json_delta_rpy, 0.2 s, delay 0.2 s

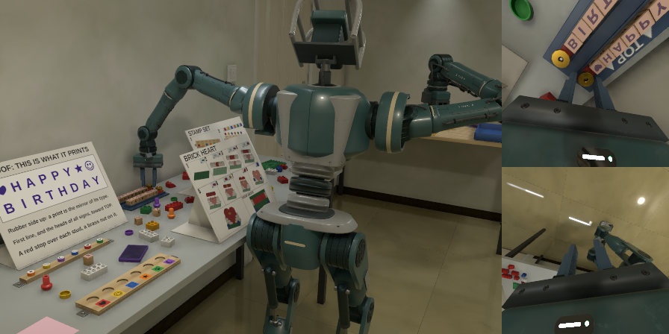R 339 -300 345, 1 1 -100, -88 -48 -1, 31. L 95 723 42, -1 0 -100, -45 90 1, 32. Base. Camera -1398 -422 633, 87 41 -27, 43 -90 2

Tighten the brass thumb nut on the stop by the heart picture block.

{"left": {"position": {"x": 0.2, "y": -0.8, "z": 0.1}, "rotation": {"roll": 0.0, "pitch": 0.0, "yaw": -10.2}, "grip": 0.21}}
